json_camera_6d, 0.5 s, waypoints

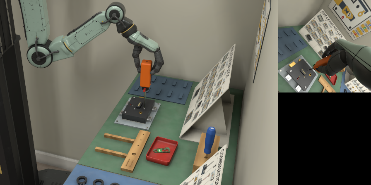R 31 -96 1468, -2 91 41, 100 3 -3, 34, tips 20 29 149, 28 82 150, 5 82 149, -17 79 144. Base. Camera 899, 4 -86 -52
{"arm": {"position": [0.031, -0.096, 1.468], "rotation": [0.037, -0.408, 0.912, 0.999, 0.032, -0.026], "gripper": 0.034, "thumb": [0.020, 0.029, 0.149], "index": [0.028, 0.082, 0.150], "middle": [0.005, 0.082, 0.149], "ring": [-0.017, 0.079, 0.144]}, "base": [0.000, 0.000, 0.000]}

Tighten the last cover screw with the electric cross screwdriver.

{"arm": {"position": [0.031, -0.087, 1.472], "rotation": [0.033, -0.409, 0.912, 0.999, 0.038, -0.019], "gripper": 0.018, "thumb": [0.017, 0.060, 0.139], "index": [0.026, 0.063, 0.145], "middle": [0.006, 0.074, 0.147], "ring": [-0.015, 0.072, 0.142]}, "base": [0.000, 0.000, -0.001]}
